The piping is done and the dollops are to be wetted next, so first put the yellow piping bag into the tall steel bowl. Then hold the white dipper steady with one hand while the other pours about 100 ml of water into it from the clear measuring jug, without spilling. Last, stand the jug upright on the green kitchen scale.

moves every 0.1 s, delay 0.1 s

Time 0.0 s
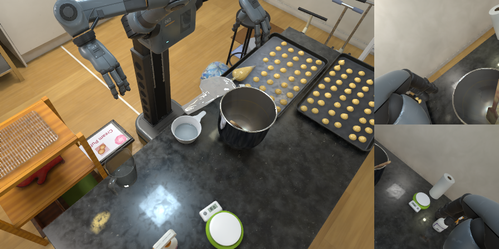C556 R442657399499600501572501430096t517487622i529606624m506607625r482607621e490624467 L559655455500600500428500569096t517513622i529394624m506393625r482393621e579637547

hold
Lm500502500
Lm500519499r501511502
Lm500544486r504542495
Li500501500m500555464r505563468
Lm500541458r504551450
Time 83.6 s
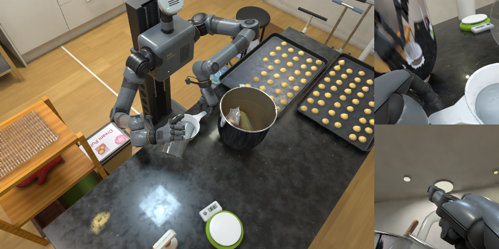C556 R506725394597518513522412458000t568595579i525542560m506542554r486542548e415788458 L526762442476594476429500570014t517475623i525432625m506456568r487459560e583708534

R500499502 Lt501495499i499505499r500501503
R501499502498500501500 Lt501492499i499508498m500500499r500500499
R501499502498500501500 Lt501491499m500500497
R501499502498500501500 Lt502492499r500500497
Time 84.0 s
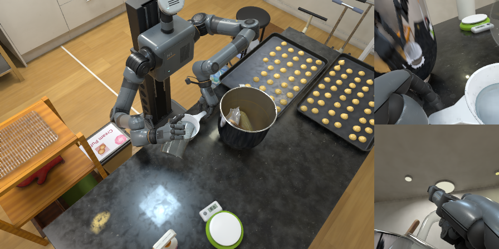C556 R506725394597519512523411460000t568595579i525542560m506542554r486542548e415789458 L526762442476594476429500570013t516474623i525433625m506456568r487459561e583708534

R501500503498500501500e497498499 Lt502493499i500506499m500500497r500499497
R502499503498500501500e497498499 Lt502495499i500505499r500499498
R502499502498500502500e499498499 Lt501496499i499504499m500499500r500499500
R501499502498500502500e500499499 Lt501497499i500503499m500500502r500500502
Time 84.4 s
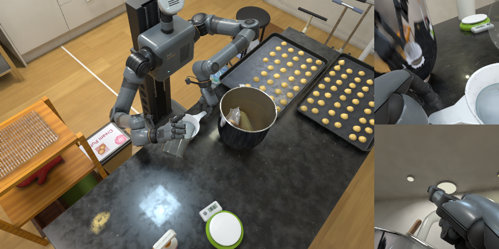C556 R507725395597521512524410462000t568595579i525542560m506542554r486542548e415788458 L526762442476594476429500570014t517475624i525433625m506456566r487458558e583708534

R501499503498500501500e499500499 Lt501498499m500500503r500501503
R501499503498500501500e499499499 Lt501497500m500501503r500501503
R501499502498500501500e499499499 Lt501494499i499506499
R501499502497500501500e499499499 Lt501491498i499508498m500500499r500500499
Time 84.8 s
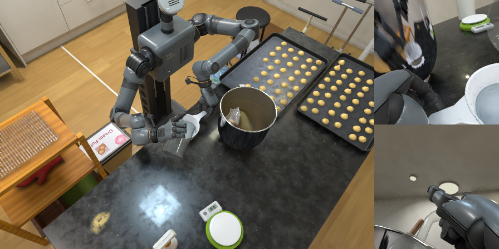C556 R507725396597522511525410465000t568595579i525542560m506542554r486542548e415788458 L526762442476594476429500570014t517475624i525433625m506456569r487459561e583708534

Re499499499 Lm500500497r500500497
R501499501 Lt501493499i499507498
Lt502493499m500500497r500499498
Lm500499498
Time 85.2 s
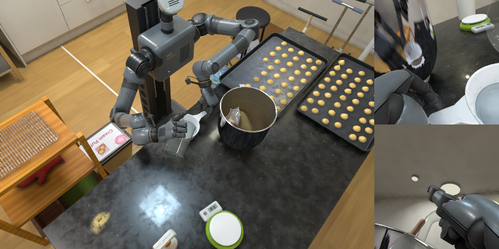C556 R508725396597522511525409467000t568595579i525542560m506542554r486542548e415788457 L526762442476594476428500570013t516474623i525433625m506456566r487459559e583708534

Lr500499499
Lt502493499
Lt502494499i500506499
Lm500500501
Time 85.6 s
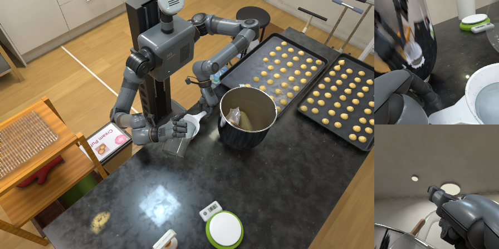C556 R508725396597522511525409467000t568595579i525542560m506542554r486542548e415788457 L526762442476594476429500570014t517474624i525433625m506455565r487458558e583708534

Li499505499r500500501
Lt501496499i499504499m500500502
Li500503499m500501502r500501502
Lt501497499m500501503r500501503
